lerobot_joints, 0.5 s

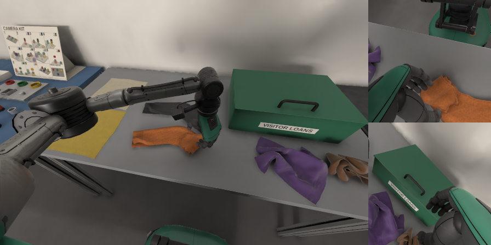R joints 79 99 -49 121 97 -71 12, 427 -374 283, 0 0 -100, 98 21 0, 47, tips 15 16 124, 21 78 125, 4 78 125, -13 78 122, -27 80 109. L joints 80 26 -79 101 76 -95 -54, 444 50 75, 35 46 -82, 49 65 58, 48, tips 14 -16 124, 21 -79 125, 4 -78 125, -13 -79 121, -28 -81 109. Torso joints 230. Base. Head 12 40. Camera 144 16 479, 65 15 -74, 20 -98 -3
{"right_j1.pos": 79.1, "right_j2.pos": 99.5, "right_j3.pos": -49.1, "right_j4.pos": 120.5, "right_j5.pos": 96.8, "right_j6.pos": -70.9, "right_j7.pos": 12.1, "right_grip.pos": 49, "right_thumb_x.pos": 14.5, "right_thumb_y.pos": 16.1, "right_thumb_z.pos": 124.5, "right_index_x.pos": 21.0, "right_index_y.pos": 77.8, "right_index_z.pos": 125.4, "right_middle_x.pos": 4.2, "right_middle_y.pos": 77.7, "right_middle_z.pos": 124.9, "right_ring_x.pos": -13.0, "right_ring_y.pos": 77.9, "right_ring_z.pos": 121.9, "right_little_x.pos": -27.4, "right_little_y.pos": 79.9, "right_little_z.pos": 109.5, "left_j1.pos": 80.4, "left_j2.pos": 26.3, "left_j3.pos": -78.9, "left_j4.pos": 101.4, "left_j5.pos": 76.2, "left_j6.pos": -94.6, "left_j7.pos": -54.1, "left_grip.pos": 50, "left_thumb_x.pos": 14.5, "left_thumb_y.pos": -15.6, "left_thumb_z.pos": 124.2, "left_index_x.pos": 21.2, "left_index_y.pos": -78.6, "left_index_z.pos": 125.1, "left_middle_x.pos": 3.8, "left_middle_y.pos": -78.1, "left_middle_z.pos": 125.3, "left_ring_x.pos": -12.9, "left_ring_y.pos": -79.1, "left_ring_z.pos": 121.5, "left_little_x.pos": -27.6, "left_little_y.pos": -81.3, "left_little_z.pos": 109.5, "t1.pos": 229.7, "forward.pos": 0.0, "left.pos": 0.0, "turn_left.pos": 0.0, "pan.pos": 11.5, "tilt.pos": 40.1}

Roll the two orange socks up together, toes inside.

{"right_j1.pos": 79.1, "right_j2.pos": 99.4, "right_j3.pos": -49.0, "right_j4.pos": 120.6, "right_j5.pos": 96.7, "right_j6.pos": -71.0, "right_j7.pos": 12.3, "right_grip.pos": 49, "right_thumb_x.pos": 14.6, "right_thumb_y.pos": 15.9, "right_thumb_z.pos": 124.5, "right_index_x.pos": 21.0, "right_index_y.pos": 77.8, "right_index_z.pos": 125.4, "right_middle_x.pos": 4.2, "right_middle_y.pos": 77.8, "right_middle_z.pos": 124.9, "right_ring_x.pos": -12.9, "right_ring_y.pos": 78.0, "right_ring_z.pos": 121.9, "right_little_x.pos": -27.4, "right_little_y.pos": 80.0, "right_little_z.pos": 109.5, "left_j1.pos": 78.6, "left_j2.pos": 28.3, "left_j3.pos": -76.6, "left_j4.pos": 100.5, "left_j5.pos": 79.4, "left_j6.pos": -92.5, "left_j7.pos": -57.3, "left_grip.pos": 50, "left_thumb_x.pos": 14.7, "left_thumb_y.pos": -16.2, "left_thumb_z.pos": 124.2, "left_index_x.pos": 21.2, "left_index_y.pos": -78.7, "left_index_z.pos": 125.0, "left_middle_x.pos": 3.8, "left_middle_y.pos": -77.8, "left_middle_z.pos": 125.3, "left_ring_x.pos": -12.9, "left_ring_y.pos": -79.3, "left_ring_z.pos": 121.5, "left_little_x.pos": -27.5, "left_little_y.pos": -81.2, "left_little_z.pos": 109.5, "t1.pos": 229.7, "forward.pos": 0.0, "left.pos": 0.0, "turn_left.pos": 0.0, "pan.pos": 11.5, "tilt.pos": 40.1}
